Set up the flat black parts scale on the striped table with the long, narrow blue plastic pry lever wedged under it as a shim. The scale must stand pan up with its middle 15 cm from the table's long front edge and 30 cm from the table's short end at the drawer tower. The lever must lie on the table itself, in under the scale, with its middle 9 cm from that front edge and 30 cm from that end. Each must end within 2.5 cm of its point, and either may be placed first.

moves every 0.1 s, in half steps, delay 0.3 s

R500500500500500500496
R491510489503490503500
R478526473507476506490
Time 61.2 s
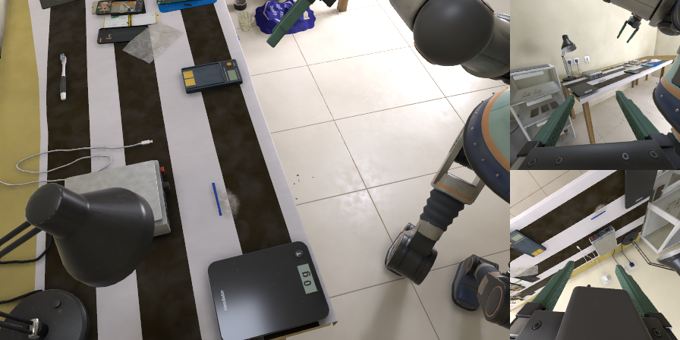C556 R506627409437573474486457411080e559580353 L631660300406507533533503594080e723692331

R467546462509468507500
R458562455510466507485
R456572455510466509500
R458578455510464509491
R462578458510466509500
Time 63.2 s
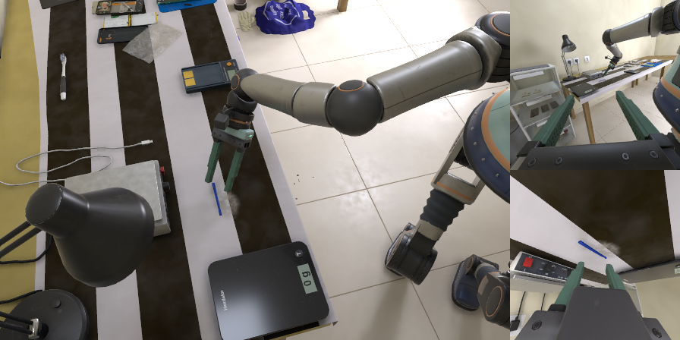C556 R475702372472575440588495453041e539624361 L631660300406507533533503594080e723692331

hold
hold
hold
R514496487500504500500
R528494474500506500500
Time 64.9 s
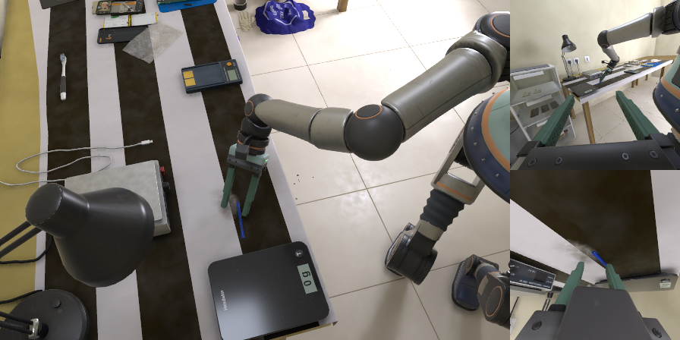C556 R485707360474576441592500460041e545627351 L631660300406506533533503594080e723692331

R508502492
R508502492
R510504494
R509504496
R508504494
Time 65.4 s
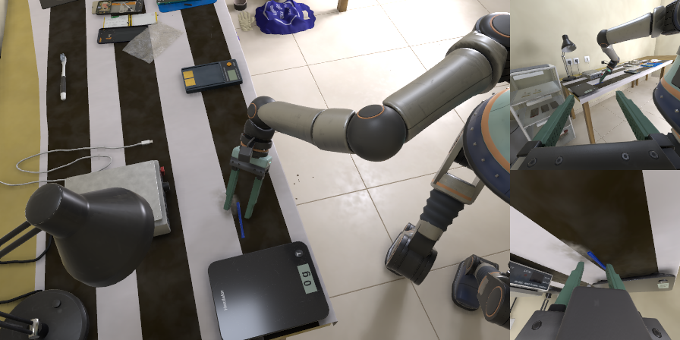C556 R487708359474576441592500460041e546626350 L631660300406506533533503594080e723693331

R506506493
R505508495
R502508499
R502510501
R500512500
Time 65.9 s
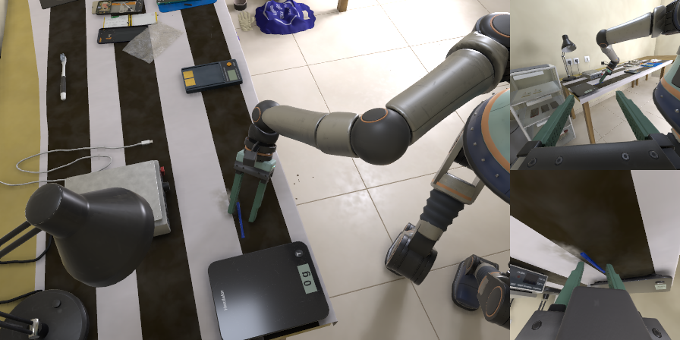C556 R489709357474576441592500460041e547626348 L631660300406507533533503594080e723693331

R500500500
hold
hold
hold
hold
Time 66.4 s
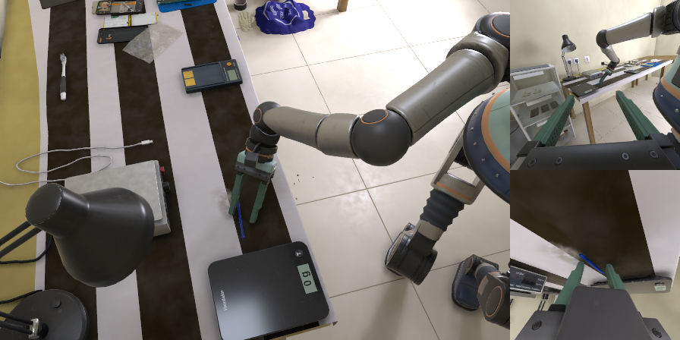C556 R489710357474576441592500460041e547627348 L631660300406507533533503594080e723693331

hold
R500500500500500500482
hold
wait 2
R500500500501500498476
hold
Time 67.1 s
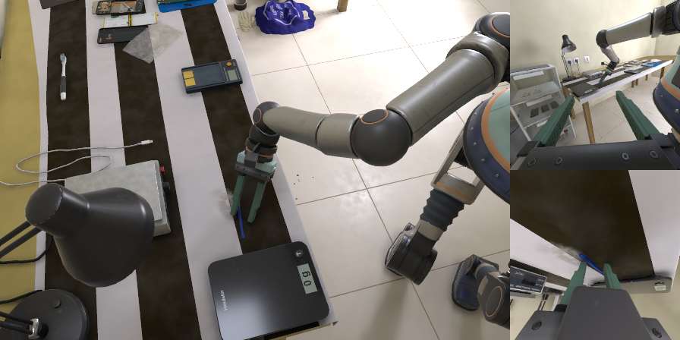C556 R489710357474576441592500460028e547626348 L631660300406506533533503594080e723693331

hold
hold
hold
hold
hold
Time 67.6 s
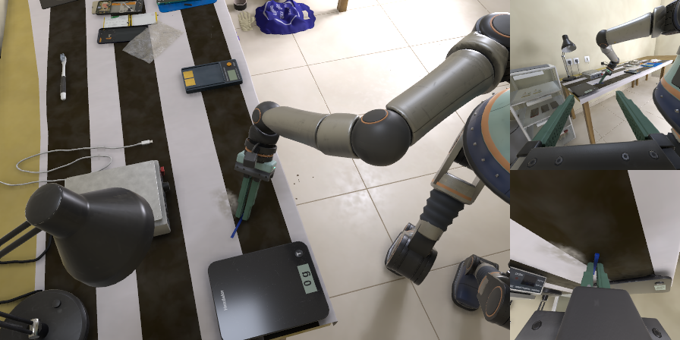C556 R489710357475577441592500460005e547626348 L631660300406506533533503594080e723693331

hold
R503486503500488500500
R510472509500478500500
R519466522500474500500
R527470537498472499500
R529490543498472499500
R528512541500474500500
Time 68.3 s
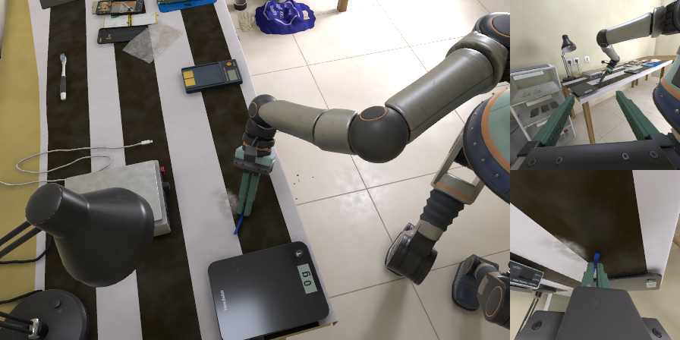C556 R491706358481577439595500470005e547626349 L631660300406506533533503594080e723693331

R522524527500474500500
R513526514500476500500
R507516506500484500500
hold
R500500500
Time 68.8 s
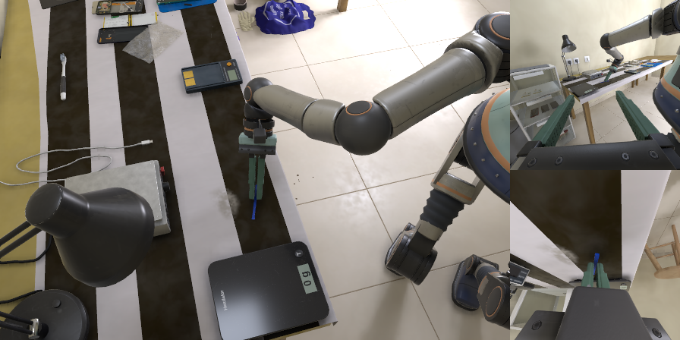C556 R497707368497577436600500495005e542630356 L631660300406506533533503594080e723693331

hold
R500502500
R498508499
R496512499500500500513
R498508499
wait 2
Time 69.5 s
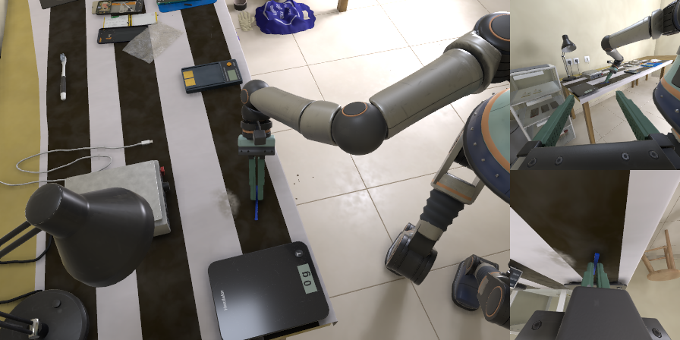C556 R498709368500577436600500499005e542633358 L631660300406506533533503594080e723693331

hold
hold
R499484498498496508503
R496468493497490518507
R495460482497484534500
R493460471495476548504
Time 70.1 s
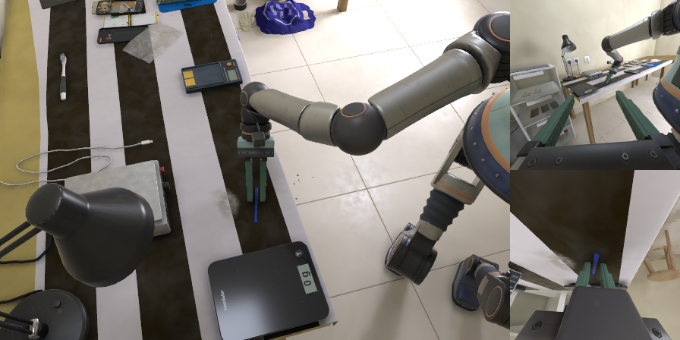C556 R498710368500577436600500499018e541633358 L631660300406506533533503594080e723693331

R493466465494474552500
R495472459494474552504
R496478455494472552500
R494482453495472555504
R495488451495472555500
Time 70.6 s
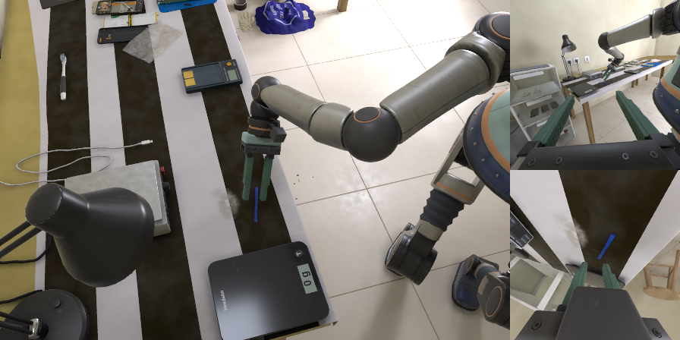C556 R496700363485571432593534515029e545629351 L631660300406506533533503594080e723693331

R497492449494474552503
R499498450494474552500e516516486
R501504452494472552500
R500508454493472554500
R502514461495472555500
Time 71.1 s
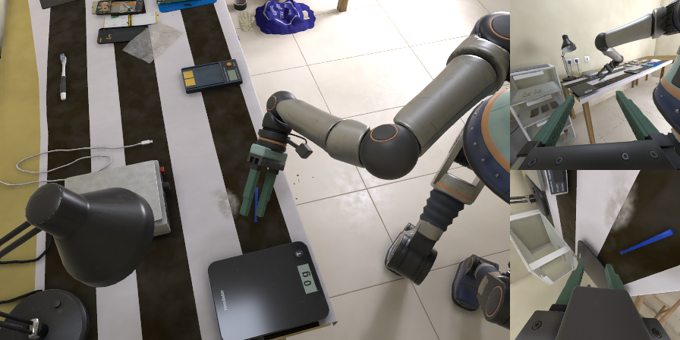C556 R495696350471556423558575532040e552631344 L631660300406506533533503594080e723693331

R504514470495472555500
R503512482494476550500
R502506492496486530500
R501502498
R500500500499500502500
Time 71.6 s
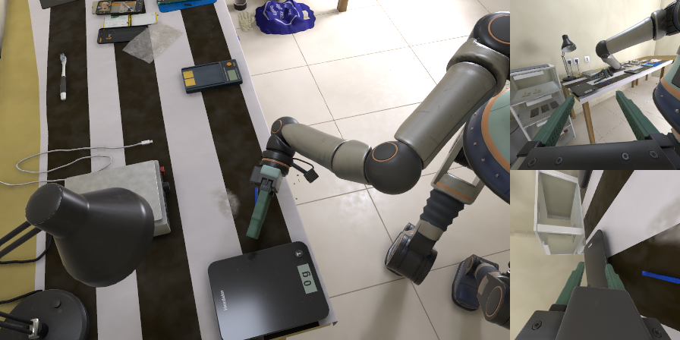C556 R495698338469536412505593536040e555641343 L631660300406507533533503594080e723693331

hold
hold
hold
R498504499
R496508499
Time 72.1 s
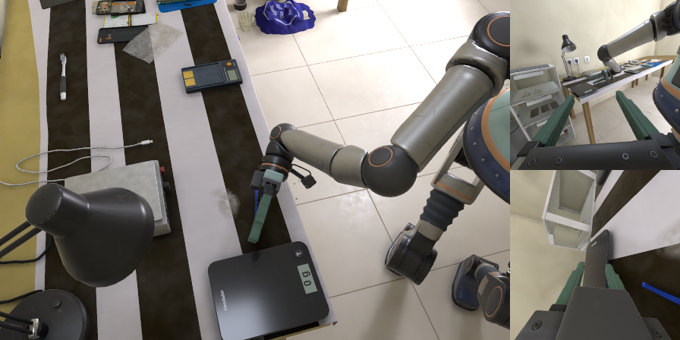C556 R496699337470530409490593534040e555645345 L631660300406507533533503594080e723693331

R496510499
R496512499
R498512499
R500512500
R500510500
R499510502
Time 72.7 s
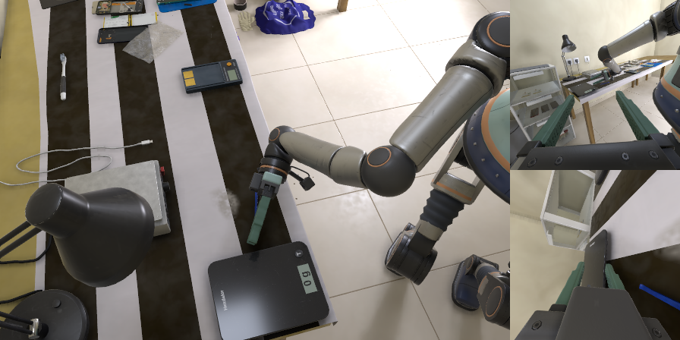C556 R495701337470530409490593534040e555646346 L631660300406506533533503594080e723693331

R499512502
R500512500
R500500500
hold
hold
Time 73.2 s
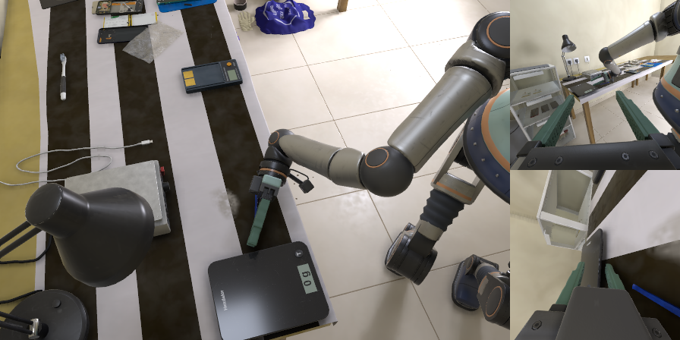C556 R495703337470530409490594534039e555648347 L631660300406506533533503594080e723693331

hold
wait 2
R503500490
R505500483
R503500480
R504500485
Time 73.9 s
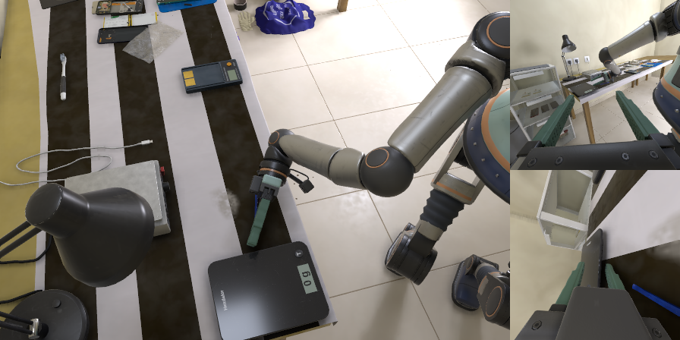C556 R495703337470530409490593534040e555648347 L631660300406506533533503594080e723693331

R504500487
R503500488500500500460
hold
hold
hold
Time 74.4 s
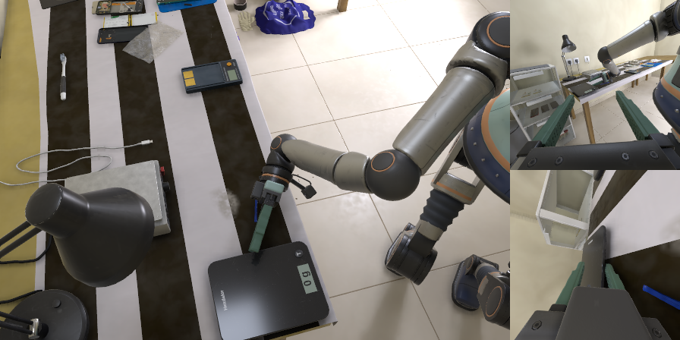C556 R496703333470530410490593534040e557647344 L631660300406506533533503594080e723693331

hold
hold
hold
hold
hold
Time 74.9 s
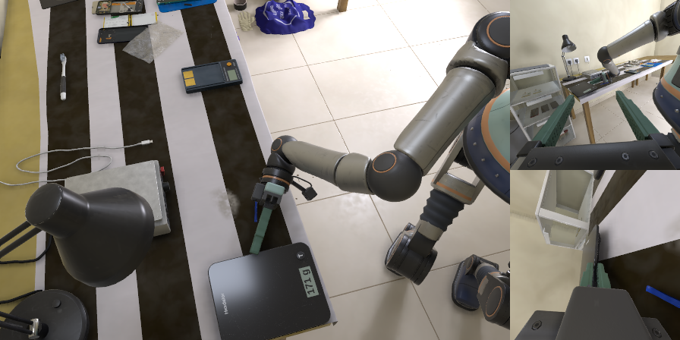C556 R496703332470530410490593534007e557647344 L631660300406507533533503594080e723693331

hold
R490500512500496500500
R480498526500492500500
R472496540502492501500
R471496546502492501500
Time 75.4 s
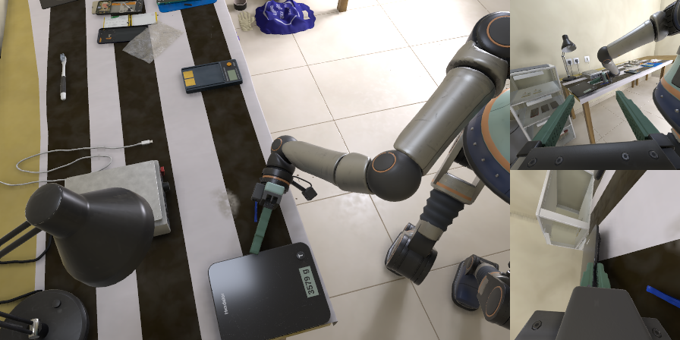C556 R496703332470530409490594534006e557647344 L631660300406507533533503594080e723693331

R470498550501494502500
R468498555501494502500
R469498560
R468500564502496501500e468506564
R469500566
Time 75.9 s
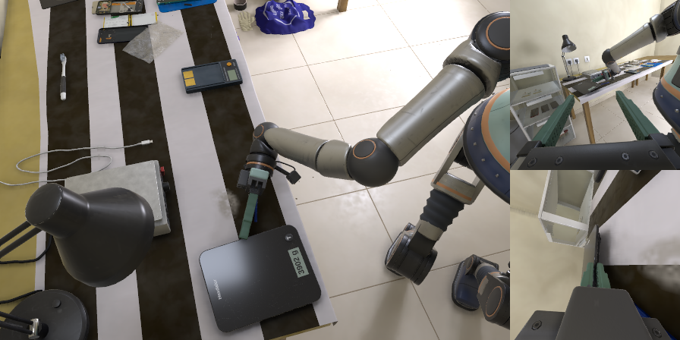C556 R490702342477530407488594533006e550651355 L631660300406506533533503594080e723693331

R471500567
R476500566
R476502566
R478502564
R480504563501504502500
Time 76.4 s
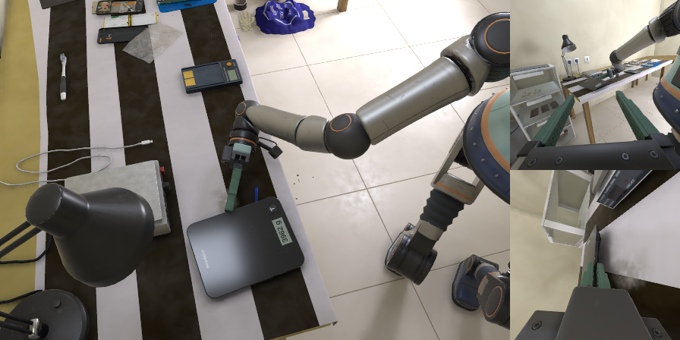C556 R482702359481530406487594533006e542653372 L631660300406506533533503594080e723693330

R482506559
R483508553502502501500
R487508548502502501500
R491508539502504501500
R496506524
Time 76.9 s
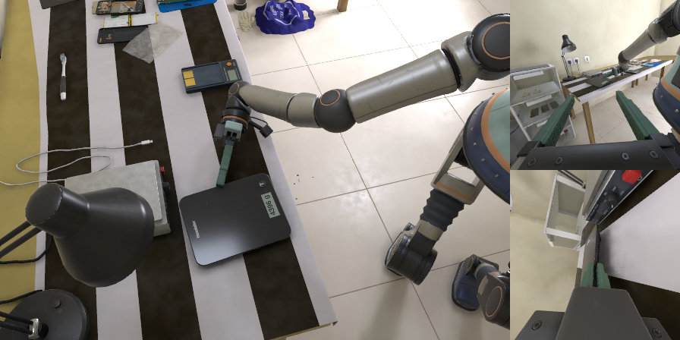C556 R476703375479529407487594532006e539656390 L631660300406506533533503594080e723693330

R497502510
hold
hold
hold
R499504502e505508504
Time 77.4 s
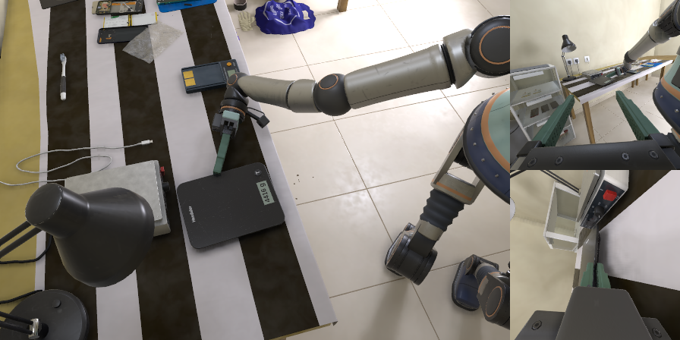C556 R474704383478530407488594533007e540657401 L631660300406507533533503594080e723693330

R499508502e508512508
R500510500e506512508
R500510500
R500510500
R500510500
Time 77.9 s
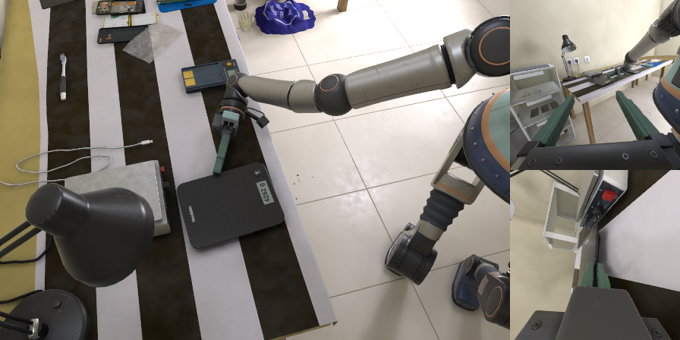C556 R474705384478530407488594533007e541658402 L631660300406507533533503594080e723693331

R500510500
R501512498
R500516500e509512511
R500502500502500501500e497502495
hold
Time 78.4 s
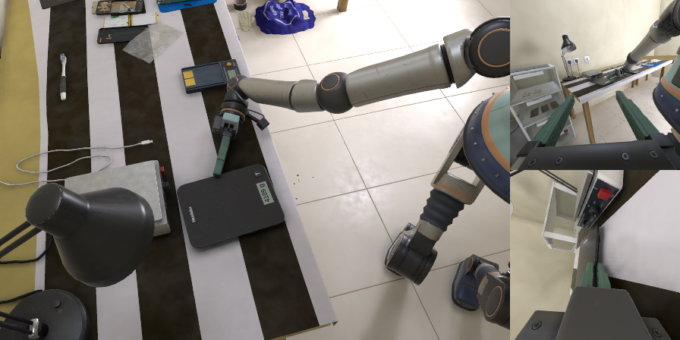C556 R474706384478529407488594532007e542659405 L631660300406506533533503594080e723693331

hold
hold
hold
hold
R499500498504500501510
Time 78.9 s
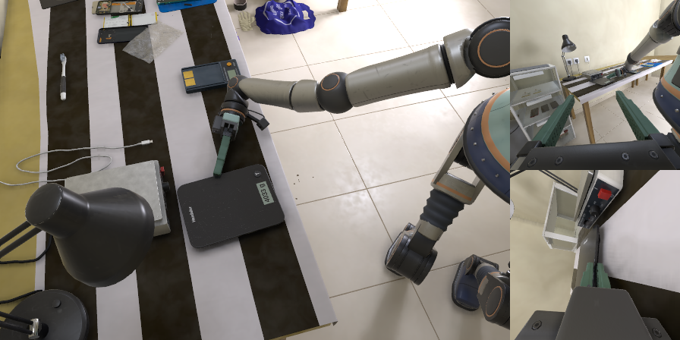C556 R474706384478529407488594532007e542659405 L631660300406506533533503594080e723693331

R499500498504500501506
R498502499
R498504501
R498500501
R497500503
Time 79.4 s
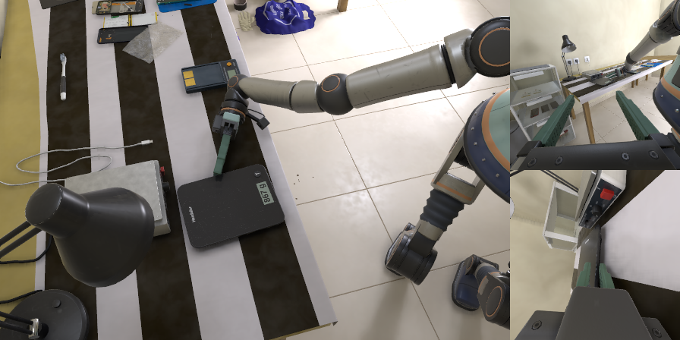C556 R474706383478530407487594533014e542659403 L631660300406506533533503594080e723693331

hold
hold
hold
R494498513
R491496525500502500513e507502543
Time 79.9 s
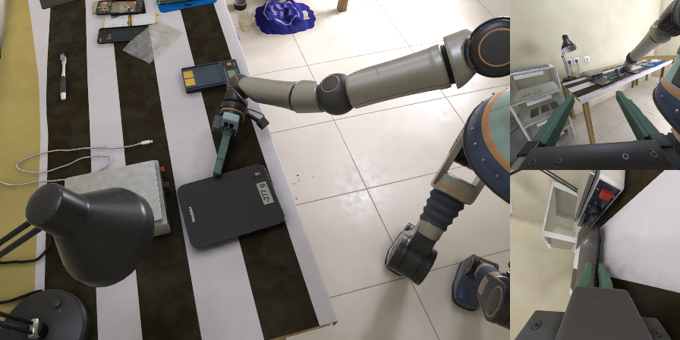C556 R474706384478530407488593533013e542659403 L631660300406506533533503594080e723693331

R495488532502506499500
R501484535509512496500
R500474537514518495525
R498458539516524494500
R494442538519526493536
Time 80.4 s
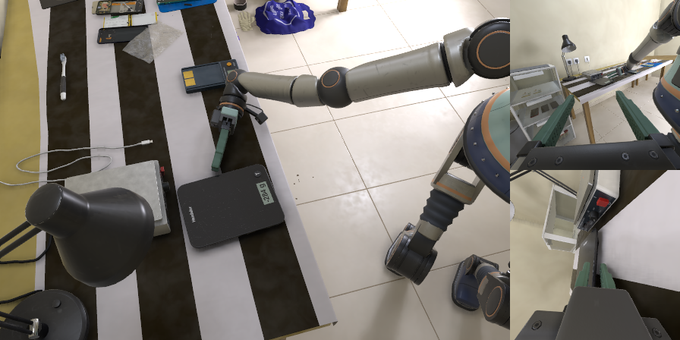C556 R473705388476531408489593534023e543659407 L631660300406506533533503594080e723693331

R493430533519528491500
R494430528517526492528
R497442518512520493500
R497460510507512496500
R499482504
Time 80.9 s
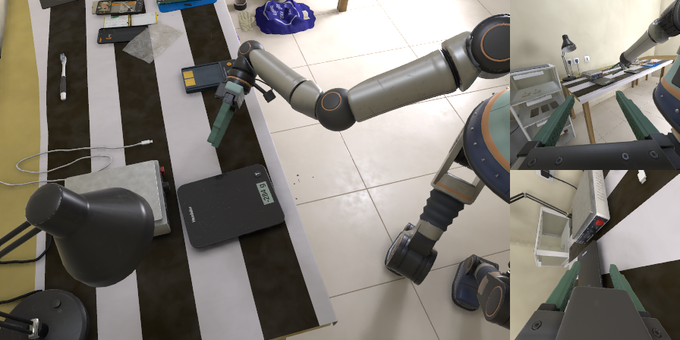C556 R472692399459547422504587550061e540657389 L631660300406507533533503594080e723693331

Re496492499
hold
hold
hold
hold
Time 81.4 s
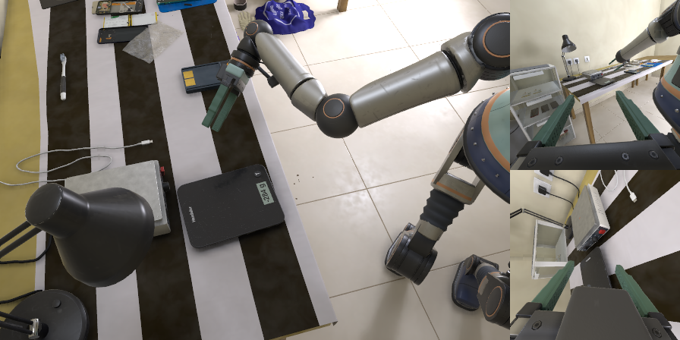C556 R471683401453553430512583555080e539653383 L631660300406506533533503594080e723693331

hold
hold
hold
hold
hold
